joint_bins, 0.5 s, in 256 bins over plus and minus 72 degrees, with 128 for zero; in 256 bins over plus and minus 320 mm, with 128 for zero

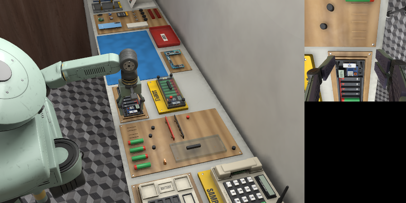R joints -101 108 73 112 67 99 82, 546 281 914, 0 2 -100, -99 12 0, 77. Torso joints 553. Base. Camera 286 -618 1783, 28 69 -67, 93 -37 0

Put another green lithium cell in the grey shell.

129 131 124 154 121 118 103 163 128 128 128 128
